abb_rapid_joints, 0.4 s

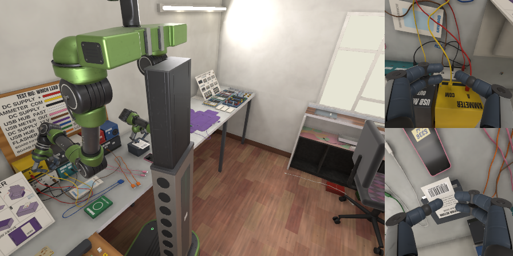R joints 10 -20 116 -39 -109 -78, 296 -326 927, 0 0 -100, 52 85 0, 20, tips 0 -19 129, 12 18 131, -12 18 130. L joints -16 12 92 -41 -100 -96, 551 162 982, 5 -2 -100, 24 97 0, 20, tips 0 19 130, 12 -18 130, -12 -18 131. Torso joints 772. Base. Camera -449 712 1757, 28 -82 -50, -94 -33 2
T_ROB_R: MoveAbsJ [10.2,-19.5,116.3,-38.9,-108.7,-77.6], vmax, fine, tool0;
T_ROB_R: g_MoveTo 19.5;
T_ROB_R: Set_thumb [0.0,-18.7,129.3];
T_ROB_R: Set_index [11.5,17.7,130.5];
T_ROB_R: Set_middle [-11.5,18.1,130.1];
T_ROB_L: MoveAbsJ [-15.7,12.2,92.4,-40.6,-99.7,-96.1], vmax, fine, tool0;
T_ROB_L: g_MoveTo 19.6;
T_ROB_L: Set_thumb [0.0,18.8,129.6];
T_ROB_L: Set_index [11.5,-18.0,130.2];
T_ROB_L: Set_middle [-11.5,-17.8,130.5];
Set_torso [772.1];
Set_base [0.0,0.0,0.0];

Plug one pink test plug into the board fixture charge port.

T_ROB_R: MoveAbsJ [10.2,-19.4,116.1,-39.0,-108.7,-77.6], vmax, fine, tool0;
T_ROB_R: g_MoveTo 19.3;
T_ROB_R: Set_thumb [0.0,-19.5,129.1];
T_ROB_R: Set_index [11.5,18.4,130.5];
T_ROB_R: Set_middle [-11.5,18.4,130.3];
T_ROB_L: MoveAbsJ [-18.0,6.4,99.7,-41.3,-105.3,-83.6], vmax, fine, tool0;
T_ROB_L: g_MoveTo 19.4;
T_ROB_L: Set_thumb [0.0,19.0,129.5];
T_ROB_L: Set_index [11.5,-17.8,130.2];
T_ROB_L: Set_middle [-11.5,-17.6,130.5];
